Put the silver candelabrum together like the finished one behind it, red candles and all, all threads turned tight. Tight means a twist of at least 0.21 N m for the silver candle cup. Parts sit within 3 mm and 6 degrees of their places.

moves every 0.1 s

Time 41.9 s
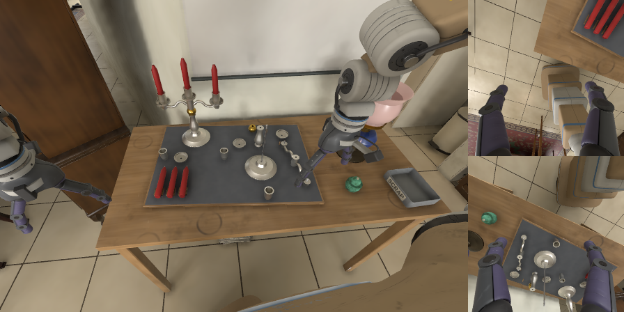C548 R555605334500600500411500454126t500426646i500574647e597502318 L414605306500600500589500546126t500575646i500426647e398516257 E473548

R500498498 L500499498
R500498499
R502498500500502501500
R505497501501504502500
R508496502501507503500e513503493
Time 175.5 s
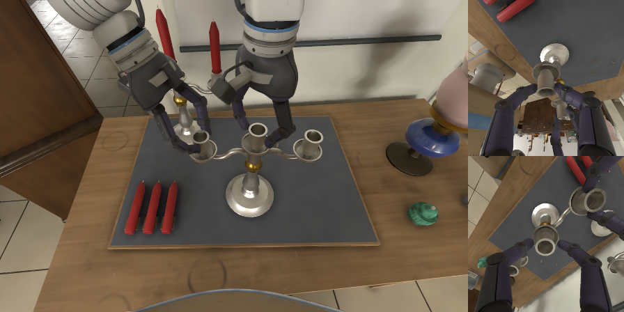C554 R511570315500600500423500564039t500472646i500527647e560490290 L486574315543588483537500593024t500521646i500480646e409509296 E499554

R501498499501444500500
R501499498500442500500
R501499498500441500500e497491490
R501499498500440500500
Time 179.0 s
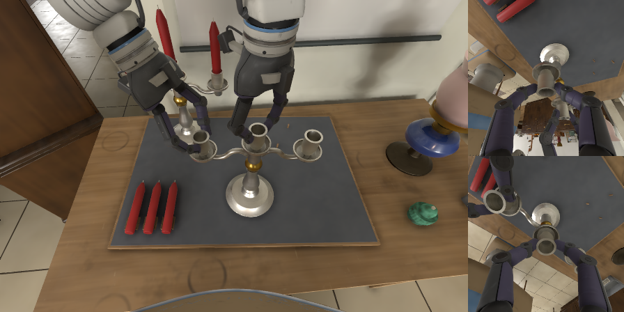C554 R511570315501600500580500560021t500481645i500519646e556481279 L486574315543588483537500593024t500521646i500480646e409508296 E499554

R501498499500534501500
R501498499500537501500
R501498499500538500500
R501498498500538500500
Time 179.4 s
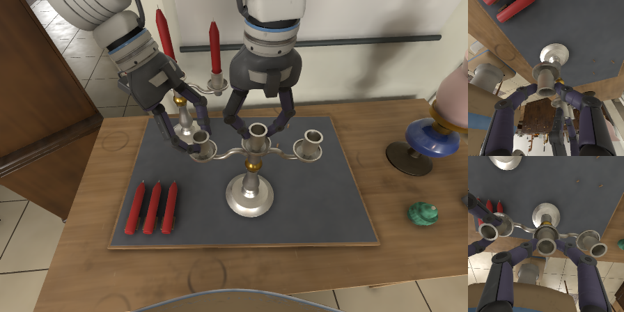C554 R511570315500600500600500508021t500481645i500519646e558483282 L486574315543588483537500593024t500521646i500480646e409508296 E499554

R501498498500538500500
R501498498500538500500
R501498498500538500500
R501498498500538500500
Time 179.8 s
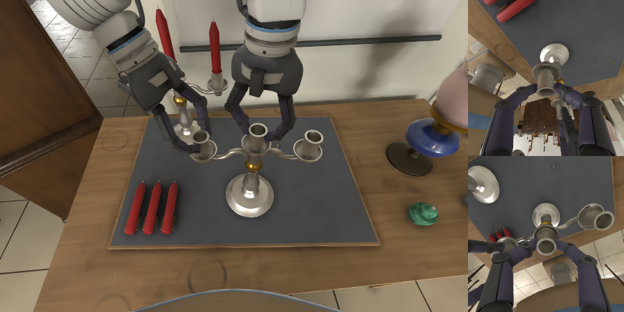C554 R511570315500600500589500454021t500481645i500519646e560485285 L486574315543588483537500593024t500521646i500480646e409508296 E499554

R501498498500538500500
R500498498500538500500
R500498498500530500500
R500498499500515500500
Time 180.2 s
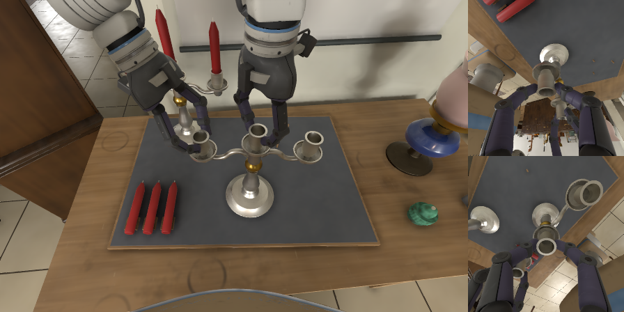C554 R511570315500600500558500419021t500481645i500519646e560487287 L486574315543588483537500593024t500521646i500480646e409508296 E499554

R500498499 Lt500491497
Lt500492497i500509497
Lt500490497i500512497
Lt500489496i500514495
R500498499500504500500 Lt500486495i500518494
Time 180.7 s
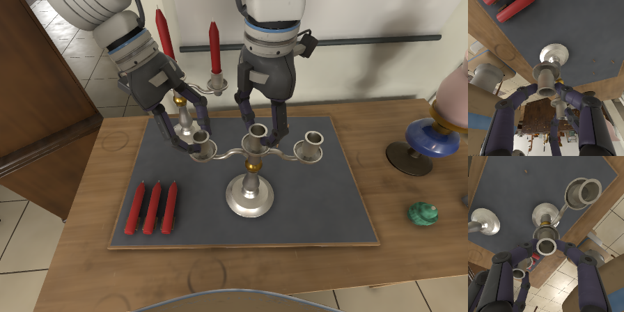C554 R511570315500600500557500418021t500482645i500519646e560488288 L486574315543588483537500593023t500521646i500481646e409508296 E499554

R500498499500517500500 Lt500488496i500515495
R500498499500529500500 Lt500486495i500517494
R500498499500524500500 Lt500484494i500519493
Lt500483493i500521491
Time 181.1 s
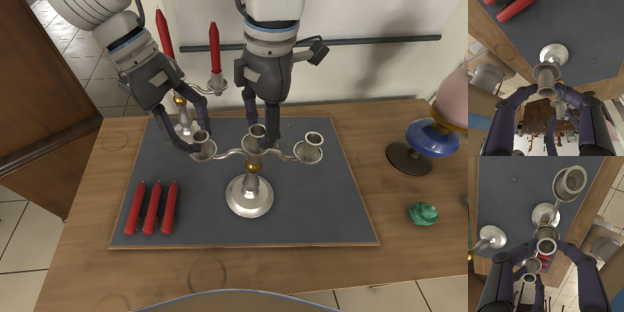C554 R511570315500600499532499405021t500482645i500520646e560489289 L486574315543588483537500593023t500521646i500482646e409508296 E499554

hold
hold
R501498499501518500500
R501498499501531500500e501500500
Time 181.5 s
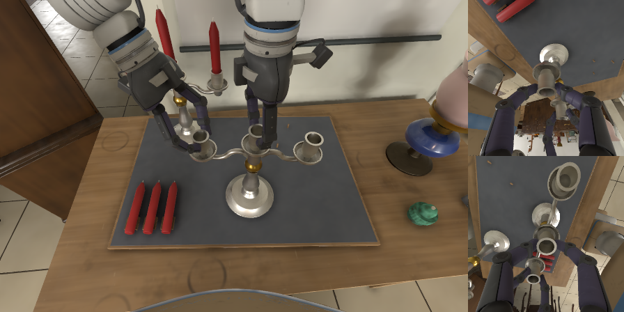C554 R511570315500600500516500401021t500482645i500520646e560490289 L486574315543588483537500593022t500521646i500482646e409508296 E499554

R500498499500525501500
hold
R501498500500503500500
hold
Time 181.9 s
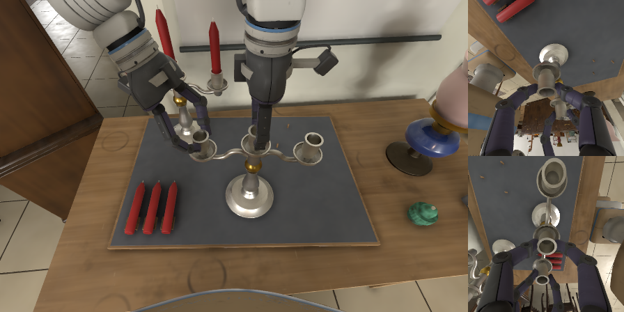C554 R511570315500600499502499400021t500482645i500520646e561489289 L486574315543588483537500593022t500521646i500482646e409508296 E499554

hold
R500498499501517500500
R500498499501531500500e499502501
R501498500500525500500
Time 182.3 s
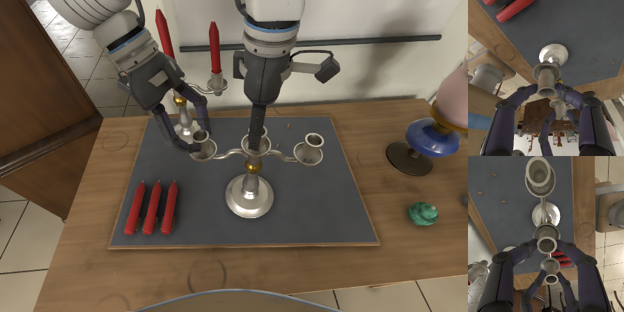C554 R511569315499600500477500403021t500482645i500520646e561489289 L486574315543588483537500593022t500521646i500482646e409508296 E499554

Rt500525488i500461478
hold
R503498499
Rt500518492i500469485 Lt500487495i500515494
Rt500506498i500489497 Lt500496499i500505499
Rt500499500i500501500 Lt500501500i500499500
Rt500497500i500503500 Lt500503500i500497500
